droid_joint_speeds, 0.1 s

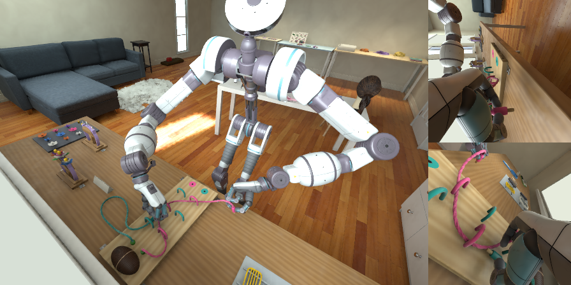R joints 61 31 -52 90 69 -60 -56, 732 -42 45, 28 0 -96, 1 100 0, 15, tips 24 34 134, 26 83 135, 8 54 93. L joints 10 66 -33 128 16 -14 -36, 506 221 57, 82 0 -57, 0 100 -1, 3, tips 23 -40 134, 27 -72 136, 9 -55 82. Torso joints 500. Base. Camera 1014 422 813, -69 -43 -59, -57 82 5

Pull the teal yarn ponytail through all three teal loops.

[-0.05, -0.04, -0.03, -0.08, -0.08, 0.11, -0.07, 0.89, -0.001, 0.009, 0.000, 0.000, -0.019, 0.000, 0.000, 0.000, 0.000, -0.01, 0.00, 0.01, 0.00, 0.00, 0.00, 0.00, 1.00, 0.000, 0.000, 0.000, 0.000, 0.000, 0.000, 0.000, 0.000, 0.000, 0.000, 0.000, 0.000, 0.00]
